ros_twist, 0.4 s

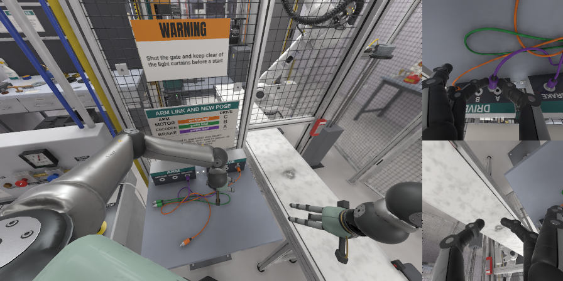R 451 -250 1085, 34 0 -94, 0 100 0, 29, tips 0 -24 145, 23 98 133, 0 22 147, -23 98 133. L 535 152 957, 41 11 -91, -27 96 0, 12, tips 0 16 144, 23 -78 145, 0 -13 146, -23 -78 145. Base. Head 21 42. Camera 133 30 1640, 69 27 -67, 37 -93 0

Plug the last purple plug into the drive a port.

right_twist: {linear: {x: 0.000, y: -0.001, z: 0.000}, angular: {x: 0.00, y: 0.00, z: 0.00}}
right_gripper: {position: 0.028}
right_thumb: {thumb_x: 0.000, thumb_y: 0.000, thumb_z: 0.000}
right_index: {index_x: 0.000, index_y: 0.000, index_z: 0.000}
right_middle: {middle_x: 0.000, middle_y: 0.000, middle_z: 0.000}
right_ring: {ring_x: 0.000, ring_y: 0.000, ring_z: 0.000}
left_twist: {linear: {x: 0.069, y: 0.015, z: -0.029}, angular: {x: 0.01, y: 0.01, z: 0.62}}
left_gripper: {position: 0.000}
left_thumb: {thumb_x: 0.000, thumb_y: -0.010, thumb_z: -0.005}
left_index: {index_x: 0.000, index_y: 0.000, index_z: 0.000}
left_middle: {middle_x: 0.000, middle_y: 0.015, middle_z: -0.010}
left_ring: {ring_x: 0.000, ring_y: 0.000, ring_z: 0.000}
cmd_vel: {linear: {x: 0.000, y: 0.000}, angular: {z: 0.000}}
head: {pan: 0.00, tilt: 0.00}
